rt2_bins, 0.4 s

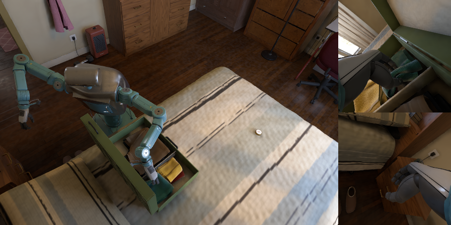R 472 -375 103, -6 0 -100, 100 0 -6, 36, tips 15 21 124, 21 72 125, 4 72 125. L 674 544 68, 3 3 -100, -63 -77 -4, 28, tips 15 -26 124, 21 -68 125, 4 -69 125. Base. Camera 1152 643 1409, -61 -5 -79, -18 98 7

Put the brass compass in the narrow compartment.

0 128 128 128 128 128 128 157 128 128 128 128 128 128 128 128 128 128 128 128 126 128 128 181 128 126 128 128 129 128 128 128 128 128 128 128
